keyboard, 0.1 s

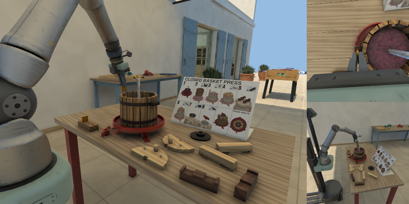R -160 127 941, 20 95 23, 77 0 -64, 5. Base. Camera 361, 0 23 97, 100 -1 0

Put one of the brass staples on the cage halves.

> f2 x5
